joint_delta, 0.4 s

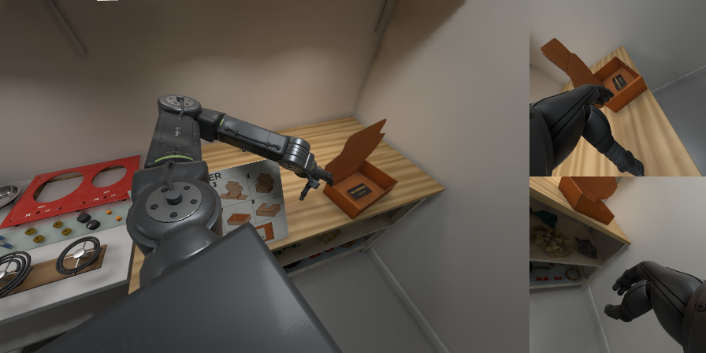R joints -16 48 -9 126 33 -45 11, 414 -235 917, 19 8 -98, 89 40 21, 26, tips 13 20 104, 17 59 105, 4 58 105, -10 59 102, -23 61 92. L joints 81 79 -98 130 50 -51 62, 440 256 1023, -4 -13 -99, -100 8 3, 81, tips 12 22 96, 18 -100 97, 3 -102 98, -10 -102 95, -23 -97 79. Torso joints 823. Base. Head 55 48. Camera 97 65 1492, 38 55 -74, 82 -57 0

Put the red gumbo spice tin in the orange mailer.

R502499499499499499500501t500499500i500500500m500500500l500500500 L527520546390555361541500t500500500i500501500m500500500r500500500l500498498 B500500500 E499500
